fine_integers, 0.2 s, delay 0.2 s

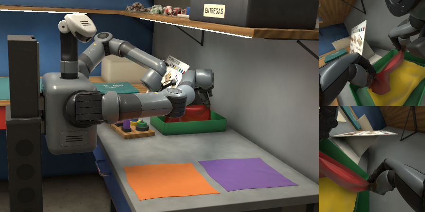R 711 196 107, 40 16 -90, 21 94 27, 0, tips 14 36 124, 24 49 124, 6 48 124, -14 43 56. L 533 196 96, 42 2 -91, -40 -90 -20, 0, tips 16 -48 120, 25 -61 125, 6 -62 122, -14 -43 57. Base. Camera -149 -1466 549, 34 91 -24, 94 -34 5
71060,19572,10728,3751,27090,3140,0,1417,3597,12426,2362,4886,12441,560,4805,12435,-1360,4321,5609,53348,19594,9555,-28873,6737,-6232,0,1570,-4774,11994,2481,-6144,12464,560,-6199,12226,-1358,-4306,5653,0,0,0

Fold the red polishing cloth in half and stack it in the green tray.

70986,17781,9490,3712,27141,2892,0,2134,7185,10745,2180,3085,11606,560,3270,11485,-1340,4330,5611,53202,17865,8571,-29033,6721,-6245,0,2044,-6794,10912,2391,-4449,11816,560,-5353,11842,-1347,-4310,5645,-21,-1,0
